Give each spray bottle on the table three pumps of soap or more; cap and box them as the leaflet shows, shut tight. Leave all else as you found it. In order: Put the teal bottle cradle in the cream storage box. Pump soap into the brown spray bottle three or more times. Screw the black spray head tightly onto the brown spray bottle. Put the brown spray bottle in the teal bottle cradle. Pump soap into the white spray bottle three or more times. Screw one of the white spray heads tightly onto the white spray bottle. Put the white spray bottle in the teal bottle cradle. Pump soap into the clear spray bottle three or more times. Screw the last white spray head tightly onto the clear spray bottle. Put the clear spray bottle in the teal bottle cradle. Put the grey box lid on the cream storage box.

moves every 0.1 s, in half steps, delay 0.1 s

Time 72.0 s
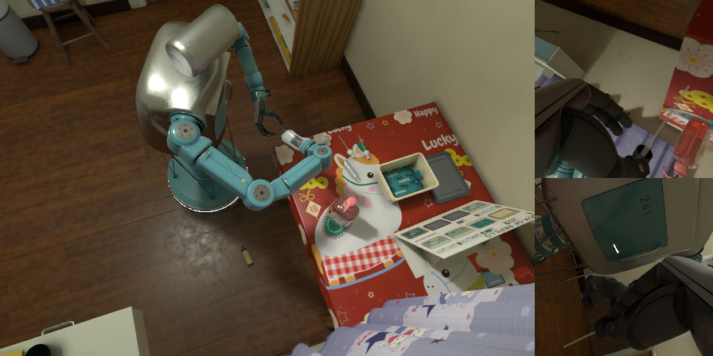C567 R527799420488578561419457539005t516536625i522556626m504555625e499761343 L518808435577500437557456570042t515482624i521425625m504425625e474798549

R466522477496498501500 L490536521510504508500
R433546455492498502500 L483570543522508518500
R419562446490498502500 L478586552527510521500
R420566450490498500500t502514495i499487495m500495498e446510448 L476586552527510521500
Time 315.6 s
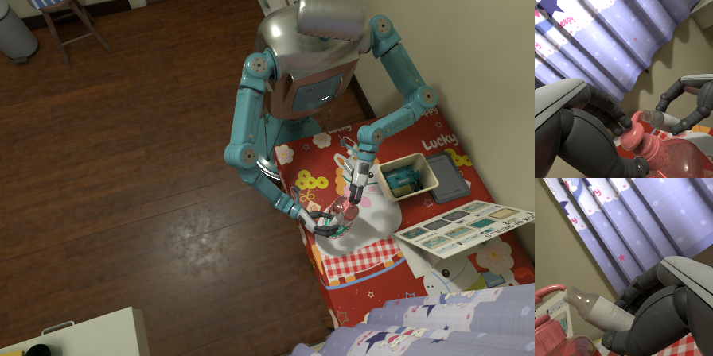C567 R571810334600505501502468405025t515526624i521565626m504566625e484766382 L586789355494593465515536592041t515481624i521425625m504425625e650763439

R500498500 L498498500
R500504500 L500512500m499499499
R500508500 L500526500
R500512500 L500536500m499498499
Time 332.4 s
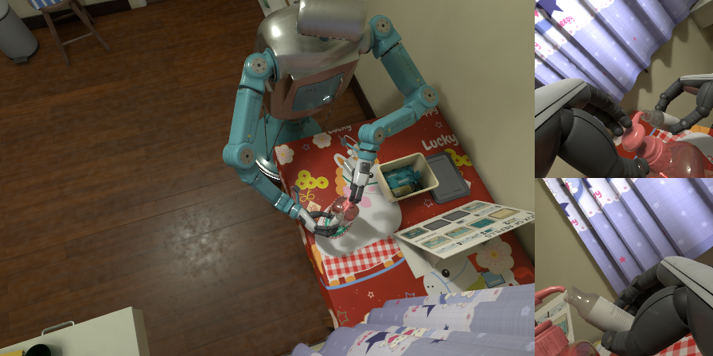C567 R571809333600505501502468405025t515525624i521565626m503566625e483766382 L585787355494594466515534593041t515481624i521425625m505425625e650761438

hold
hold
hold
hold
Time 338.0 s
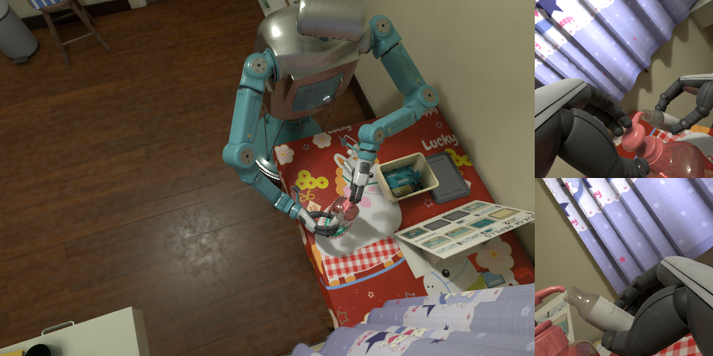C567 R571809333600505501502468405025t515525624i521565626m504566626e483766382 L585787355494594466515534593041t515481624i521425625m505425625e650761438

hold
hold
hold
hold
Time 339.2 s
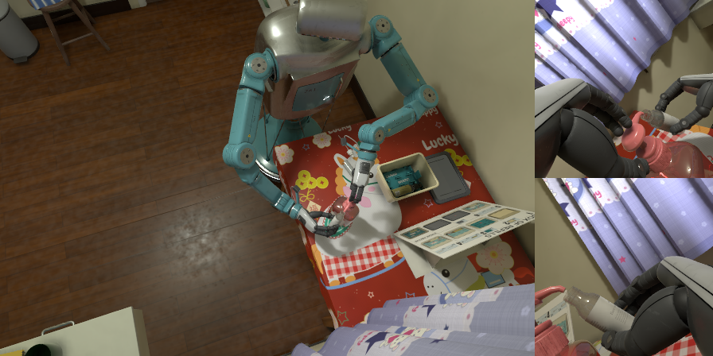C567 R571809333600505501502468405025t515525624i521565626m504566626e483766382 L585787355494594466515534593041t515481624i521425625m505425625e650761438

hold
hold
hold
hold
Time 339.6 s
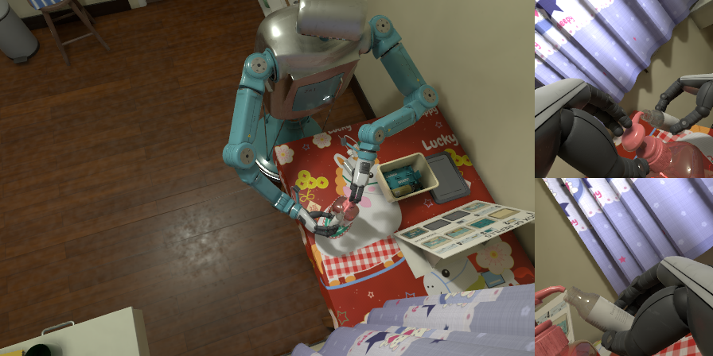C567 R571809333600505501502468405025t515525624i521565626m504566626e483766382 L585787355494594466515534593041t515481624i521425625m505425625e650761438

hold
hold
hold
hold
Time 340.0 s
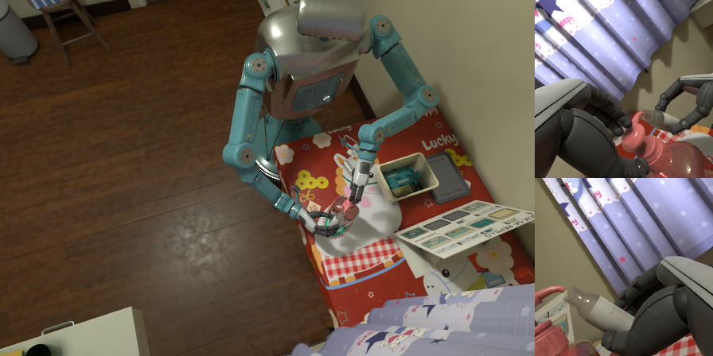C567 R571809333600505501502468405025t515525624i521565626m504566626e483766382 L585787355494594466515534593041t515481624i521425625m505425625e650761438

hold
hold
hold
hold
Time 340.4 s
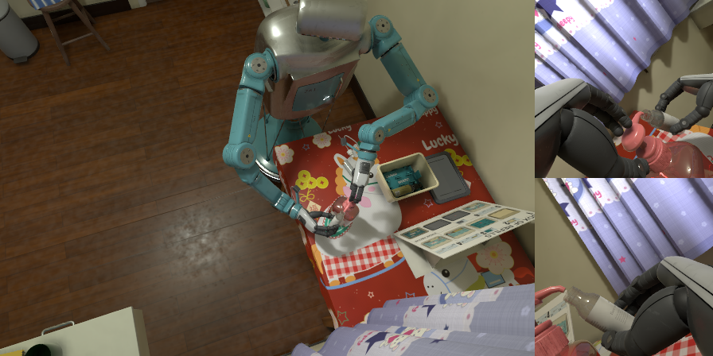C567 R571809333600505501502468405025t515525624i521565626m504566626e483766382 L585787355494594466515534593041t515481624i521425625m505425625e650761438

hold
hold
hold
hold
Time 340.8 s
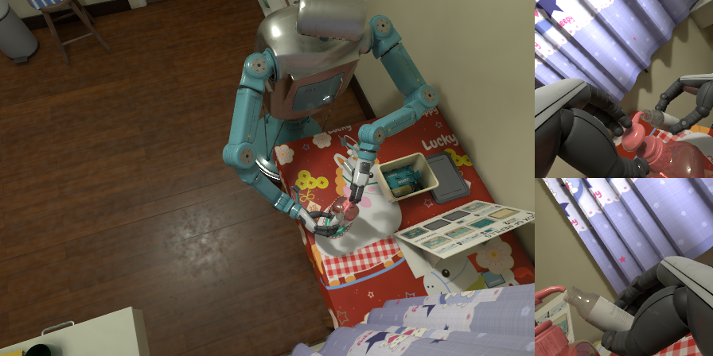C567 R571809333600505501502468405025t515525624i521565626m504566626e483766382 L585787355494594466515534593041t515481624i521425625m505425625e650761438

hold
hold
Rt503520495m501494498
hold
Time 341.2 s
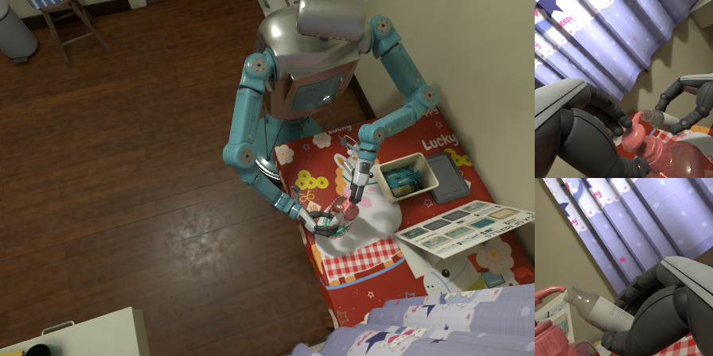C567 R571809333600505501502468405025t515525624i521565626m504566626e483766382 L585787355494594466515534593041t515481624i521425625m505425625e650761438

hold
hold
hold
hold
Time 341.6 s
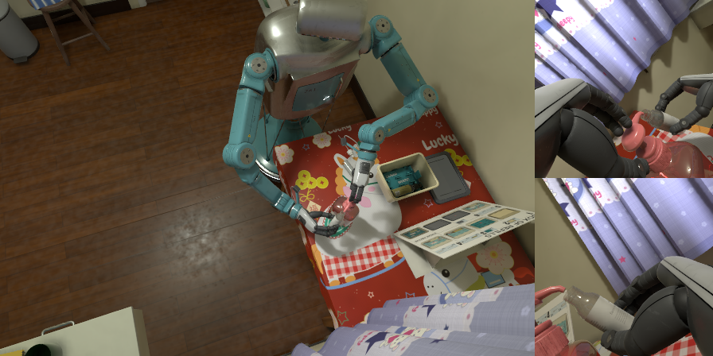C567 R571809333600505501502468405025t515525625i521565626m505566626e483766382 L585787355494594466515534593041t515481624i521425625m505425625e650761438

hold
hold
hold
hold
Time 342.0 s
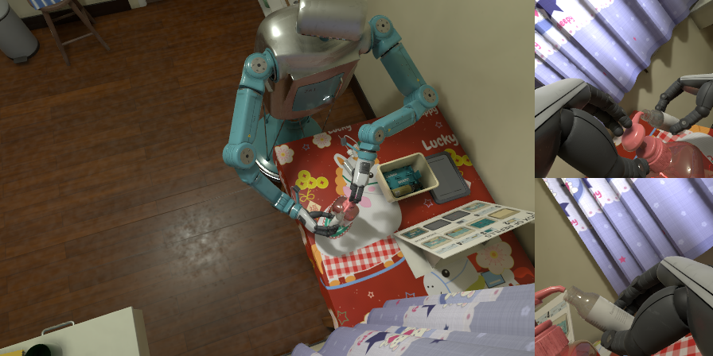C567 R571809333600505501502468405025t515525625i521565626m505566626e483766382 L585787355494594466515534593041t515481624i521425625m505425625e650761438

hold
hold
hold
hold
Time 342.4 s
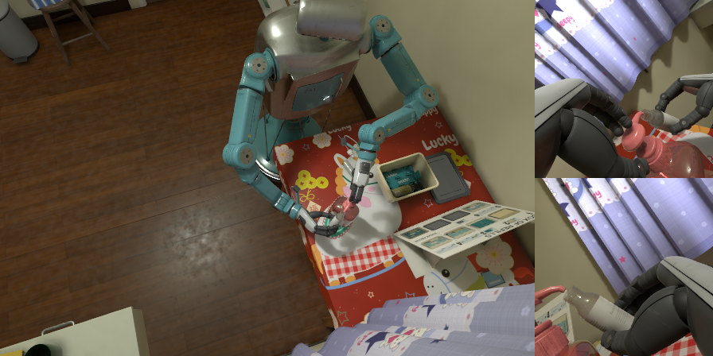C567 R571809333600505501502468405025t515525625i521565626m505566626e483766382 L585787355494594466515534593041t515481624i521425625m505425625e650761438

hold
hold
hold
hold
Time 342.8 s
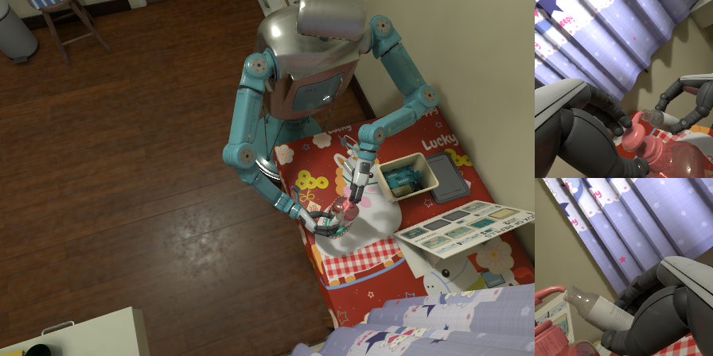C567 R571809333600505501502468405025t515525625i521565626m505566626e483766382 L585787355494594466515534593041t515481624i521425625m505425625e650761438

hold
hold
hold
hold
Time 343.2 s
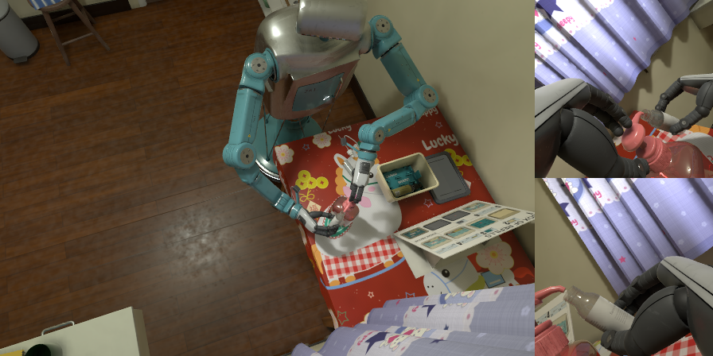C567 R571809333600505501502468405025t515525625i521565626m505566626e483766382 L585787355494594466515534593041t515481624i521425625m505425625e650761438

hold
hold
hold
hold
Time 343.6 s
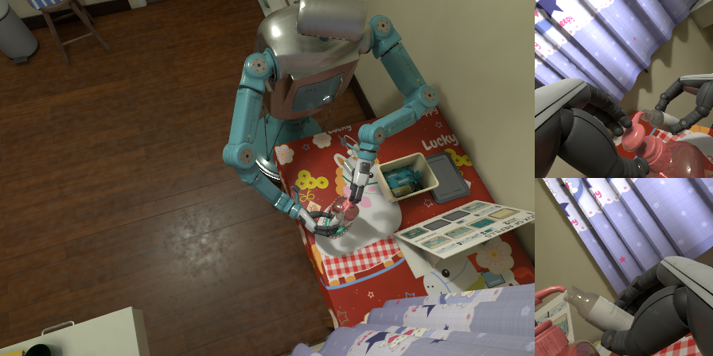C567 R571809333600505501502468405025t515525625i521565626m505566626e483766382 L585787355494594466515534593041t515481624i521425625m505425625e650761438

hold
hold
hold
hold
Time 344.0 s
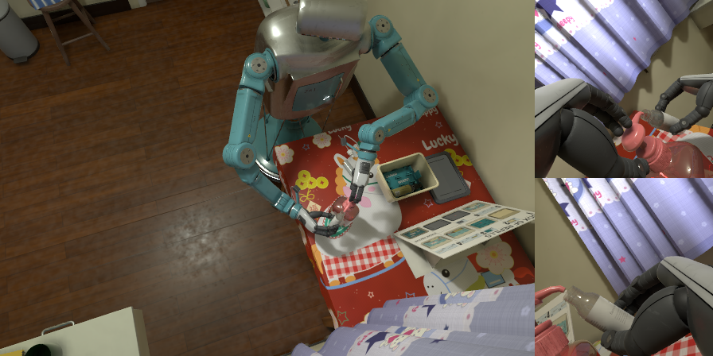C567 R571809333600505501502468405025t515525625i521565626m505566626e483766382 L585787355494594466515534593041t515481624i521425625m505425625e650761438

hold
hold
hold
hold
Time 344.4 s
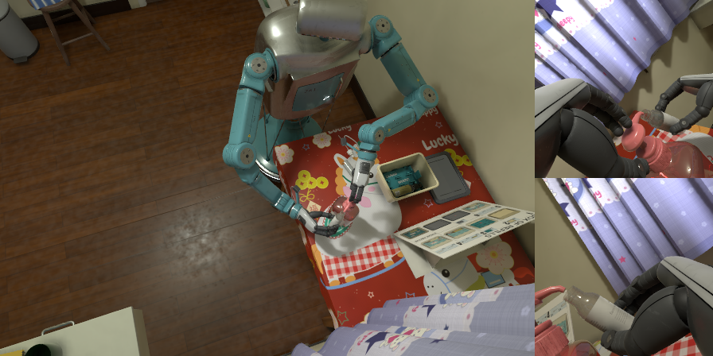C567 R571809333600505501502468405025t515525625i521565626m505566626e483766382 L585787355494594466515534593041t515481624i521425625m505425625e650761438

hold
hold
hold
hold
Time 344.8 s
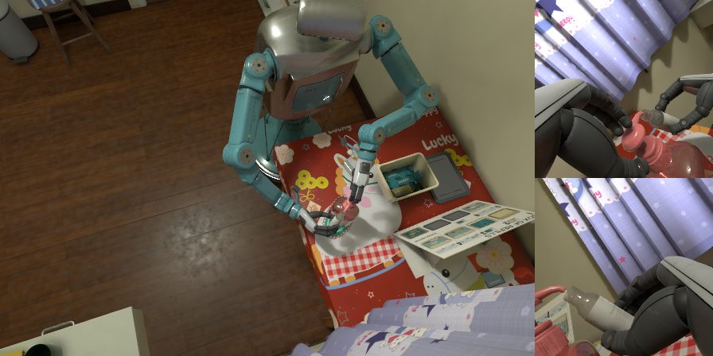C567 R571809333600505501502468405025t515525625i521565626m505566626e483766382 L585787355494594466515534593041t515481624i521425625m505425625e650761438

hold
hold
hold
hold
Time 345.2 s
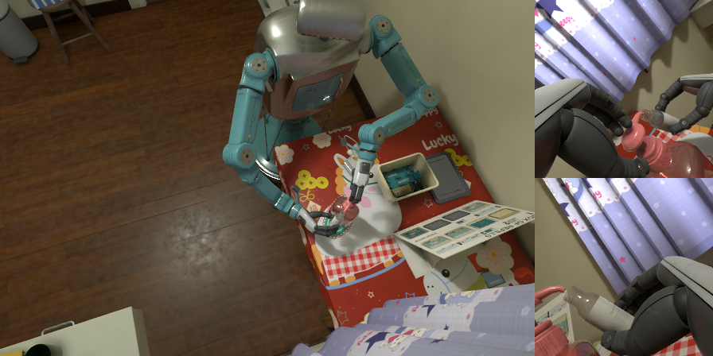C567 R571809333600505501502468405025t515525625i521565626m505566626e483766382 L585787355494594466515534593041t515481624i521425625m505425625e650761438

hold
hold
hold
hold
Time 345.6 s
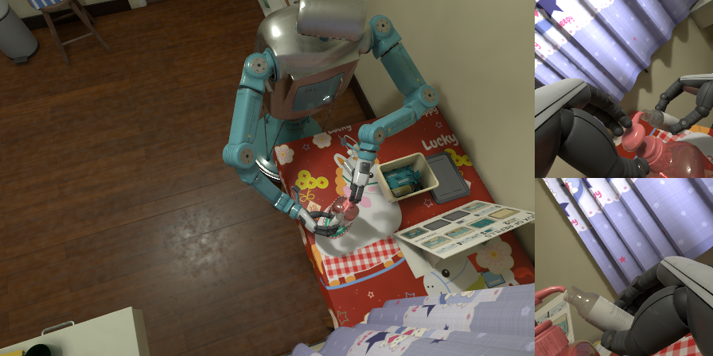C567 R571809333600505501502468405025t515525625i521565626m505566626e483766382 L585787355494594466515534593041t515481624i521425625m505425625e650761438

hold
hold
L500494502
L506468511506504499500
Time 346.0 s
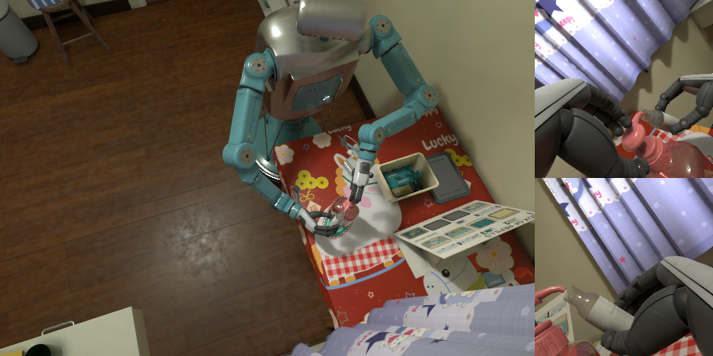C567 R571809333600505501502468405025t515525625i521565626m505566626e483766382 L585787355494594466515534593041t515481624i521425625m505425625e650761438

L513442524512510499500
L523450542518516500500
L530478555525522501500
L538498561526526498500
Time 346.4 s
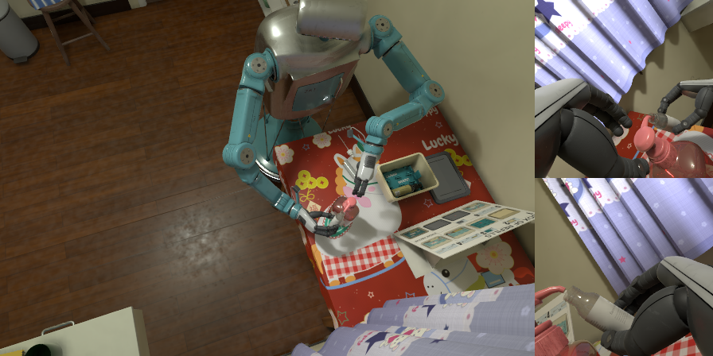C567 R571809333600505501502468405025t515525625i521565626m505566626e483766382 L588779361492596474521527594041t515481624i521425625m505425625e654755439

L541508565522530499500
L541520569518532498500
L544530570514534497500e547500555
L544540570509536496500e546506562
